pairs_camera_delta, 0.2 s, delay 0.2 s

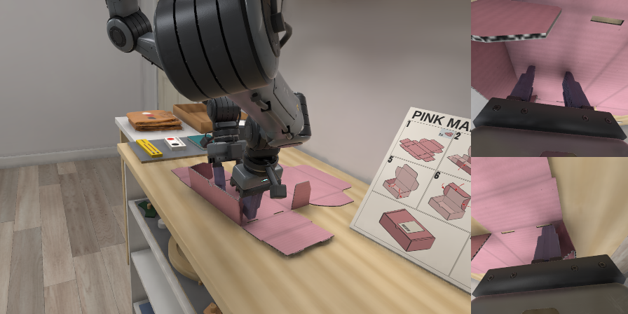R 31 119 770, -13 81 57, -85 20 -48, 0. L -9 84 894, 11 99 0, 85 -10 51, 50. Base. Camera 402, 6 -94 -34

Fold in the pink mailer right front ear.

R: position x=-39 y=-9 z=+16 rotation rx=-2.2 ry=-2.8 rz=+3.1 grip=+1 | L: position x=-7 y=+10 z=+1 rotation rx=-0.7 ry=-0.3 rz=+1.6 grip=-1 | base forward=+0 left=+0 turn_left=+0.0
